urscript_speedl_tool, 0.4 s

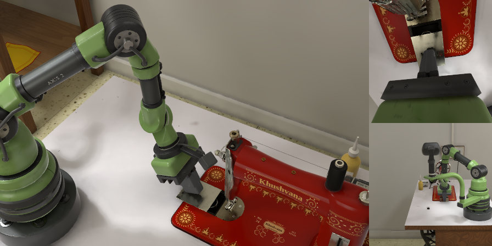R -21 777 610, 35 91 -22, -53 0 -85, 0. Camera 799, -3 70 72, 100 5 0

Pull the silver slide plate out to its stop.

speedl(in_tool([-0.062, 0.000, -0.028, 0.00, 0.00, 0.00]), a=5)
rq_move(251)
